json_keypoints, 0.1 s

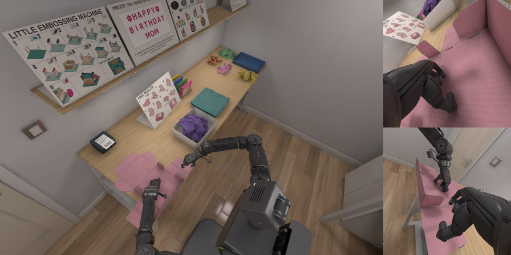R 469 -180 89, 0 24 -97, 61 77 19, 28, tips 12 11 91, 13 67 92, 6 37 63, -8 34 56, -18 33 50. L 557 15 0, 0 0 -100, -51 86 0, 26, tips 12 -13 90, 13 -66 90, 6 -37 61, -8 -34 55, -18 -33 49. Base. Camera 246 322 1169, 28 -57 -77, -82 -56 12
{"right": {"points": [468.9, -209.4, 205.3, 454.5, -199.0, 84.2, 484.1, -161.7, 93.6], "thumb": [12.5, 10.9, 90.7], "index": [13.3, 67.3, 91.6], "middle": [5.5, 36.8, 62.8], "ring": [-8.2, 33.8, 56.0], "little": [-18.3, 33.0, 49.8]}, "left": {"points": [556.8, 15.1, 119.9, 545.4, 35.1, -0.1, 568.4, -4.1, -0.2], "thumb": [12.1, -13.2, 90.0], "index": [13.3, -65.9, 90.2], "middle": [5.5, -36.7, 61.0], "ring": [-8.3, -34.2, 55.0], "little": [-17.6, -33.0, 49.3]}, "base": [0.0, 0.0, 0.000]}

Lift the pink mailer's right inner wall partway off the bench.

{"right": {"points": [477.9, -272.3, 168.4, 462.3, -247.0, 49.6, 489.6, -209.5, 63.9], "thumb": [13.2, 11.5, 90.6], "index": [13.3, 67.4, 91.6], "middle": [5.5, 36.8, 62.9], "ring": [-8.5, 33.8, 55.5], "little": [-18.2, 33.0, 49.8]}, "left": {"points": [556.8, 15.2, 112.0, 544.5, 35.6, -8.0, 568.5, -5.4, -8.0], "thumb": [13.2, -11.9, 90.5], "index": [12.7, -67.2, 91.0], "middle": [5.6, -36.7, 60.4], "ring": [-8.3, -34.2, 55.1], "little": [-18.1, -32.9, 48.4]}, "base": [-0.1, 0.0, 0.000]}
